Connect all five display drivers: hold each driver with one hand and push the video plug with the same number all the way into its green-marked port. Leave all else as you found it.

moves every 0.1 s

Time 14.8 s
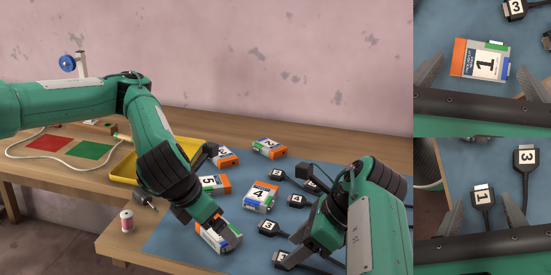C527 R537633375453586521540500592057e528592277 L504632392544585530557500418110e449584463

R499514500 L499515500500500500500
R499510499 L499510500
R500505499 L499505499
hold
R499499500
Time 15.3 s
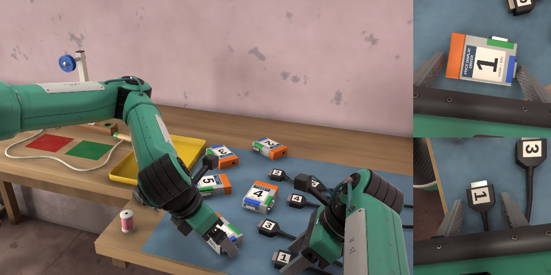C527 R537638374452585521540500592057e527594277 L504637392544585530557500418110e449587463

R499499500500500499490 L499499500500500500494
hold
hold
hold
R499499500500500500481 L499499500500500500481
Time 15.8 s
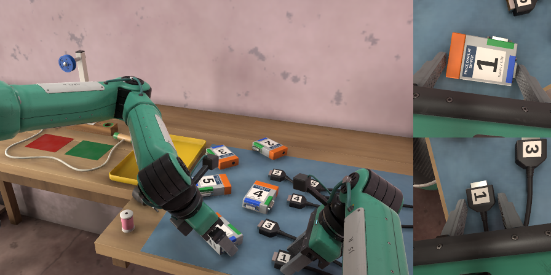C527 R537638375453586521540500592047e527594277 L504637392544585530557500418104e449587463

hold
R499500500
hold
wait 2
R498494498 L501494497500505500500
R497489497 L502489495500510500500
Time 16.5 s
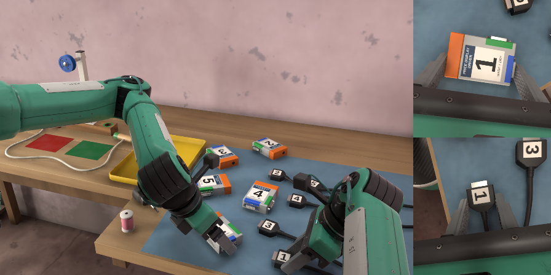C527 R536637374453586521540500592039e527594276 L505636391545585528552500415097e448587463

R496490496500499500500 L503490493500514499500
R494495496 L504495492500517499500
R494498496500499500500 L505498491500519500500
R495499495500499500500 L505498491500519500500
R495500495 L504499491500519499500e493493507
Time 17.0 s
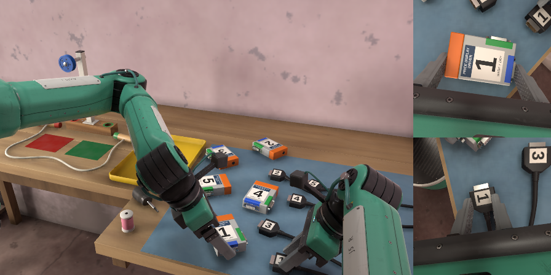C527 R534635372453586520538499592028e527593274 L507635387552585512523500403097e445584467

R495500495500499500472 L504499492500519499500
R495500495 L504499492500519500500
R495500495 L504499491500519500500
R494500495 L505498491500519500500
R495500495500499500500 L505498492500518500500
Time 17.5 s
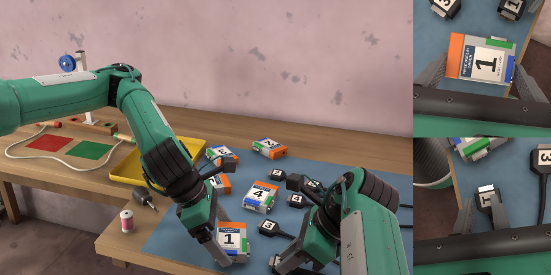C527 R532635370453586520537499593014e527594271 L510635383552585494487501401097e442581470

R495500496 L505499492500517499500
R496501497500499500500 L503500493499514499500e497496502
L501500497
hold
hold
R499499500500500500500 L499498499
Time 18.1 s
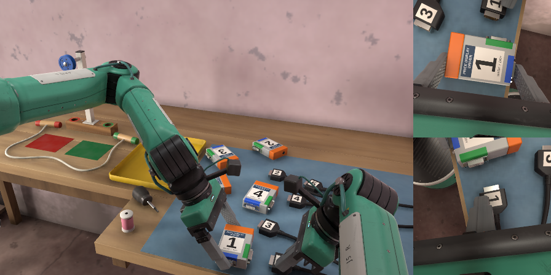C527 R531635369453586519536499593000e527594270 L511635381551585485472500404097e440579471

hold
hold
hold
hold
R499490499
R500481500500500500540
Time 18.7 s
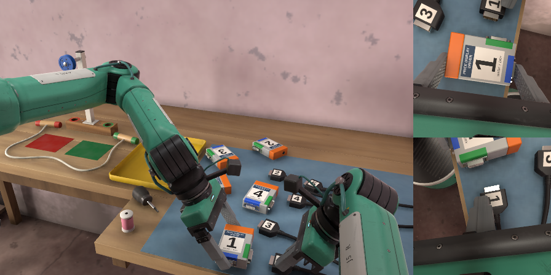C527 R531634369453586519536499593000e527593270 L511635381551585485472500404097e441579471

R505480507500499500540
R509487512499499501540
R507494510499499501527
hold
hold
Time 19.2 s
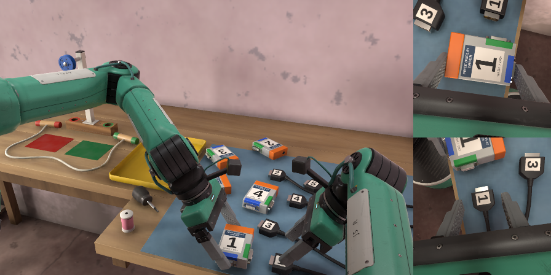C527 R534629373451586518535501594057e528590276 L511635381551585485472500404097e441579471

R499499499
R500500499
R500506499501500499500
R501512499501499499500
R500516499
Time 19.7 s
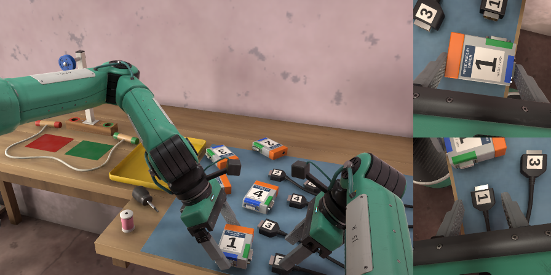C527 R535631372452586518535499594057e528591275 L511635381551585485472500404097e441579471

R500518499
R499516499
R499510499
R499504500
hold
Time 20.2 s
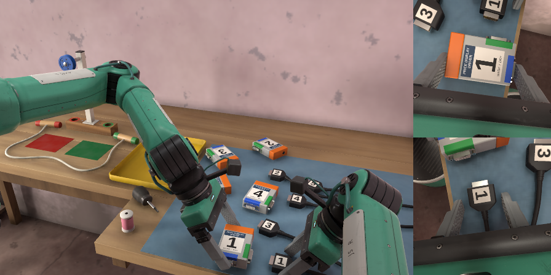C527 R535638372452586518534499594057e527594275 L511635381551585485472500404097e441579471

hold
R499499499500500500490
hold
hold
R499500500
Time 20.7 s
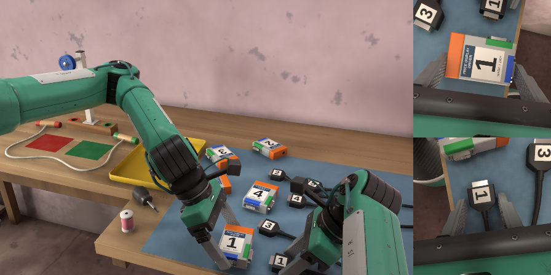C527 R535638372452586518534499594047e527594275 L511635381551585485472500404097e441579471

R500500500500500499481
hold
hold
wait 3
R491495496500497500500 L499504500
R485491493500494500500 L499509500
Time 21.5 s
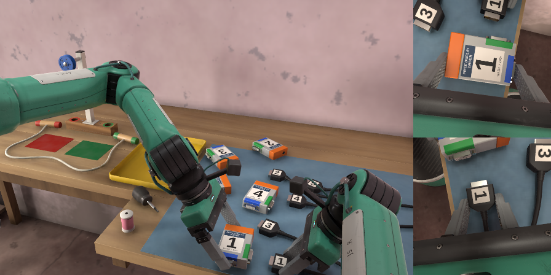C527 R534638372452586517533499594039e527594275 L511636381551585485472500404097e441580471

R486494496500495500500 L499508500
R491499499
R495502501 L499501499
R498500500
hold
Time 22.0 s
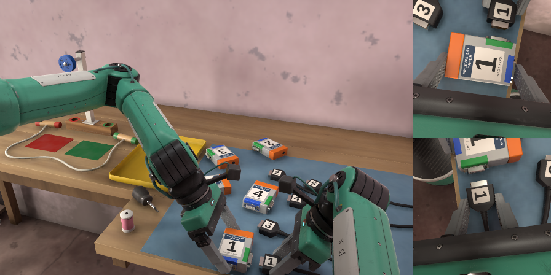C527 R530637371451586515528499596039e527594274 L511638381551585485472500404097e440581471

R499499499
hold
R494499501 L500502499
R490498502500499500500
R491498501
R495499500
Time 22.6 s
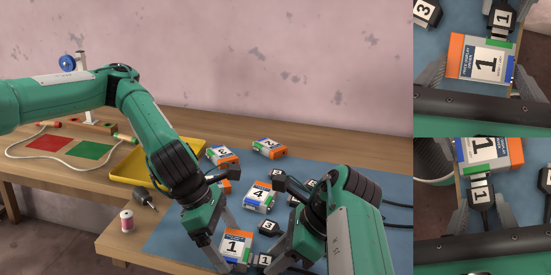C527 R527637371451586515528499596039e527595274 L511638381551585485472500404097e441581471

hold
R499499500
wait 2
R499499500
R498499500
R497499501 L501502499
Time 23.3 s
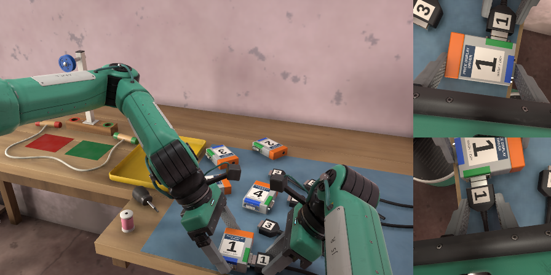C527 R526637372451586515528499596039e527595274 L511638381551585485472500404097e440581471

R496499501
R494500501 L501503499
R492501502 L502503499
R490501503
R488502503501499502500 L503503498500500500500
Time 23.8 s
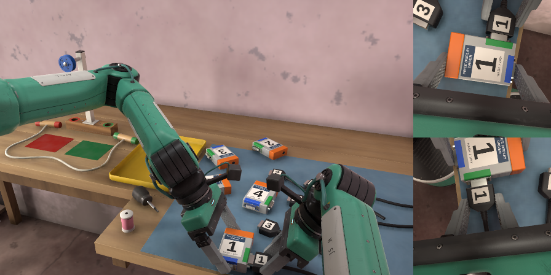C527 R525637372452587515528499596039e527595274 L511638381551585485472500404097e441581471

R488502504
R489502503
R489502503
hold
hold
R492501502
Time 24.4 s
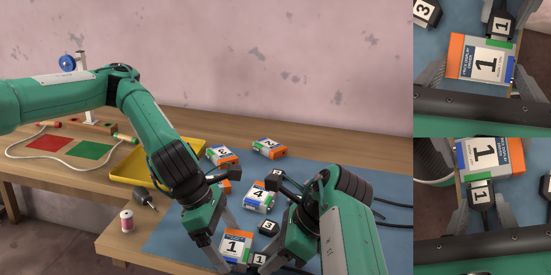C527 R525637372452586515528499596039e527595274 L511638381551585485472500404097e441581471

R495500501 L502502499
R499499500500500501500 L501501499
R501499499 L500501499
hold
hold
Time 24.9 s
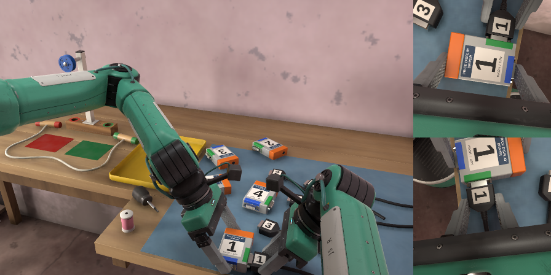C527 R525637372451586515528499596039e527595274 L512638381551585485472500404097e441581471

R500498499500500500500 L499500499
R499498499 L499499499
hold
hold
R498499500500500500518 L499500500500500500514
hold
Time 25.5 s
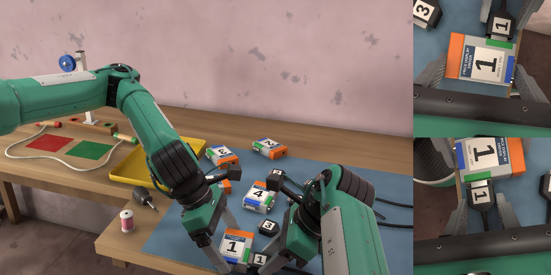C527 R525637372451586515528500596053e527595274 L512638380551585485472500404105e441581471

hold
L499499499
hold
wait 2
R499488499 L499486500
R500477500 L499473502500501500500
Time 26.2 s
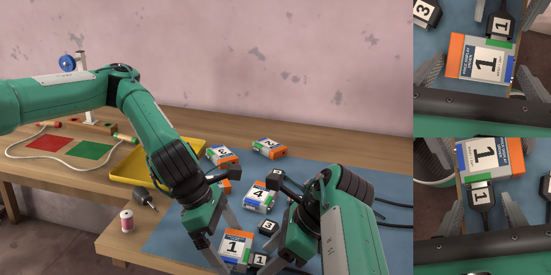C527 R524635372451586515528500596057e527594274 L512636381551585485472500404110e441580471

R501476502501501500500 L499471512500504499500e488480511
R501483504500502501500 L499478526500507499467
R502490506500503501500 L500485540500510499500
R504494508500504501500 L500489548500513499500
R504496509501505501500 L499491551500514499500
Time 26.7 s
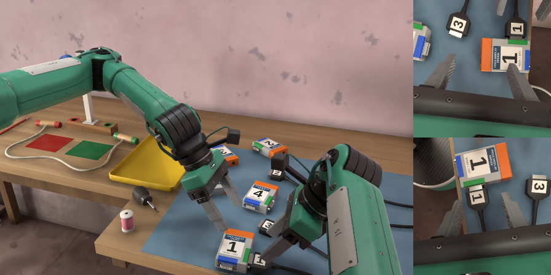C527 R526628375451585517532500595057e528591276 L512625396549584478458500409077e426572481

R504497508501505501500 L499492551499514499500
R504497507500505501500 L500494551499514499500e463494514
R504497508500505501500 L499496551500514499500e469496510
R505498508501505501500 L499497551500515499500
R505498508501505501500 L499499551500515499500
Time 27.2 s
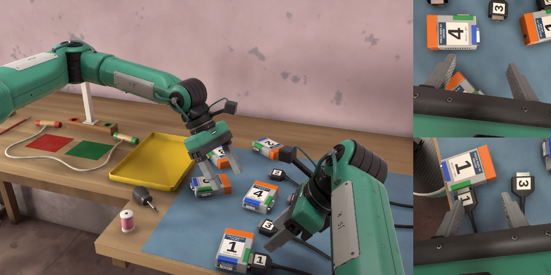C527 R529626379451584522541500591057e528591279 L512623424542583464435500424077e406571488

R504499507501504501500 L500501551500514499500
R504499508501504501500 L499502551500514499500
R504499508501505501500 L499505550500514499500
R505500507501505501500 L500505550500514499500
R505500506501505501500 L500506546500513499500
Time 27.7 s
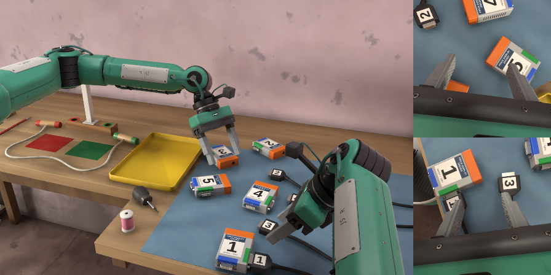C527 R532626384451583528548500587057e528592281 L512625452533582453418500443077e401575489

R504500506500504501500 L499506541500512500500
R502500505500503501500 L499505532501510500500
R502500503 L499503524501507500500e510501497
R501499500501501500500 L499501513500504500500e508499498
hold
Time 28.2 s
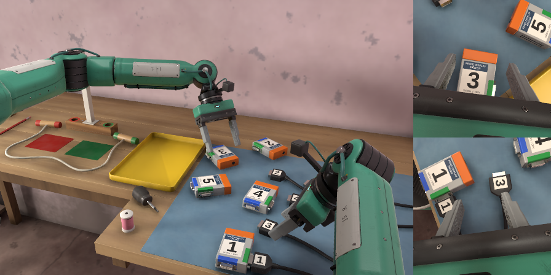C527 R533627387451582530553500585057e527591283 L512628468525582448410500456077e404576488

hold
hold
R499499499
hold
L500499498
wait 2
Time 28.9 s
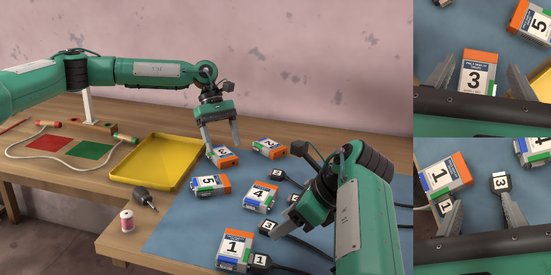C527 R533627387451582530553500585057e527592283 L512628468525582448410500457077e405576488

hold
L502505496
L503511494
L502517495
L501517498501500499500
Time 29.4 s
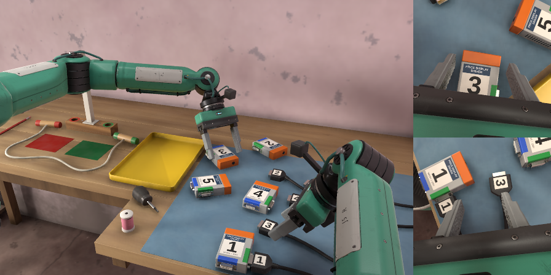C527 R533627387451582530553500585057e527592283 L513633467525582448410500457077e406578488

L500515499
R499499498 L499510499
L499504500500500500500
hold
hold
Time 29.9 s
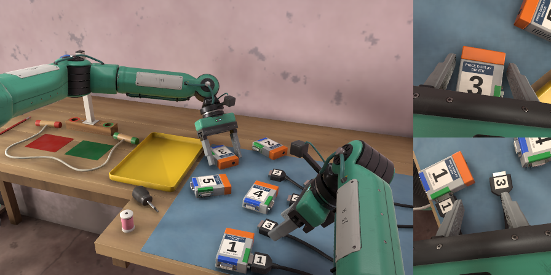C527 R533627386451582531553500585057e527592282 L513637467525582448410500457077e406580487

L500499498500500500490
hold
hold
hold
L499499499500500500481
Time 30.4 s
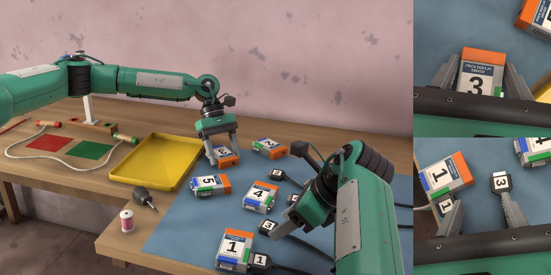C527 R533627386451582530553500585057e527592282 L513637467525582448410500457060e406580487

hold
hold
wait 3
L499486499
L499474498
L498471493501495499500
